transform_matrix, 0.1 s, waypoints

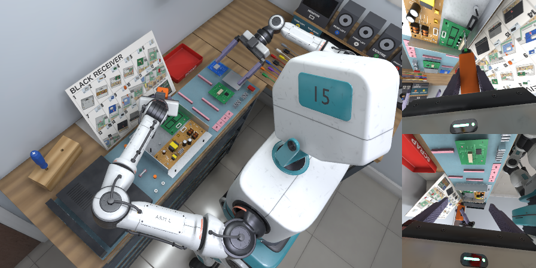R 457 -313 204, 14 81 -57, -99 17 -1, 128. L 556 -26 187, 43 -57 -70, 80 60 0, 42. Base. Camera 108 455 1109, 23 -44 -87, -75 -65 14
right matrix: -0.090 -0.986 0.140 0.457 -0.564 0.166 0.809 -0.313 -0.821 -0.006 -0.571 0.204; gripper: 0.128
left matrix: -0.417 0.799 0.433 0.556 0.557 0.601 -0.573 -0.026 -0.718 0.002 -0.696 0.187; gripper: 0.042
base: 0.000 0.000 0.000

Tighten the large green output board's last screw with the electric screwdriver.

right matrix: -0.097 -0.985 0.140 0.458 -0.568 0.170 0.805 -0.314 -0.817 -0.002 -0.576 0.204
left matrix: -0.418 0.802 0.427 0.555 0.560 0.598 -0.574 -0.025 -0.715 0.000 -0.699 0.179; gripper: 0.032
base: 0.000 0.001 0.000
